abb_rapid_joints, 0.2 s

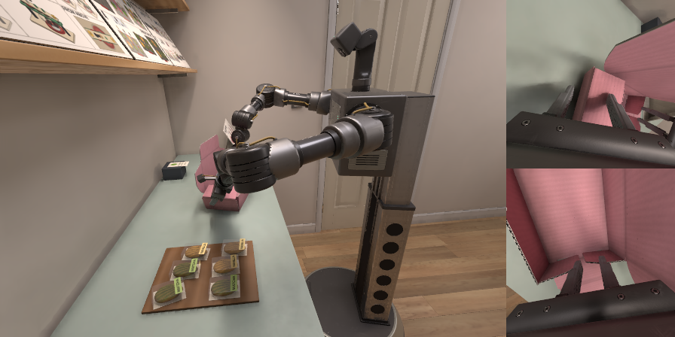R joints 100 12 -116 91 -63 -3 -101, 587 -110 77, 22 0 -97, 97 0 22, 31. L joints 85 40 -101 106 -36 -22 -27, 611 140 86, 50 -45 -74, 0 -86 52, 60. Torso joints 754. Base. Camera 277 968 552, 18 -91 -37, -98 -17 -5
T_ROB_R: MoveAbsJ [100.2,11.9,-115.9,90.9,-63.4,-2.9,-101.4], vmax, fine, tool0;
T_ROB_R: g_MoveTo 30.7;
T_ROB_L: MoveAbsJ [84.5,39.5,-101.1,105.6,-35.7,-21.8,-27.0], vmax, fine, tool0;
T_ROB_L: g_MoveTo 60.3;
Set_torso [754.3];
Set_base [0.0,0.0,0.0];

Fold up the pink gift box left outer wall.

T_ROB_R: MoveAbsJ [99.3,11.7,-116.4,89.5,-63.1,-2.2,-102.4], vmax, fine, tool0;
T_ROB_R: g_MoveTo 32.2;
T_ROB_L: MoveAbsJ [86.5,32.1,-102.3,103.3,-43.1,-25.7,-21.9], vmax, fine, tool0;
T_ROB_L: g_MoveTo 48.7;
